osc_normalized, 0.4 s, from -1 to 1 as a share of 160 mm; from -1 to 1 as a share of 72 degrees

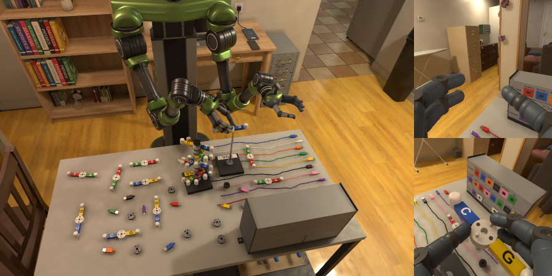R 606 139 1098, 63 59 -50, 75 -62 22, 25, tips 0 -23 145, 12 17 145, -12 23 147. L 571 437 1100, 82 58 -2, 57 -81 -14, 44, tips 0 31 145, 12 -30 147, -12 -30 147. Base. Camera 1358 -119 1837, -68 15 -72, 20 98 2

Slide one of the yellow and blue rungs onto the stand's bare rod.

[-0.517, -0.048, -0.143, 0.000, 0.000, 0.000, 0.83, 0.000, -0.004, 0.006, 0.000, 0.007, 0.000, 0.000, 0.000, 0.000, 0.000, 0.000, 0.000, 0.000, 0.000, 0.000, 0.30, 0.000, 0.000, 0.000, 0.000, 0.000, 0.000, 0.000, 0.000, 0.000, 0.000, 0.000, 0.000]
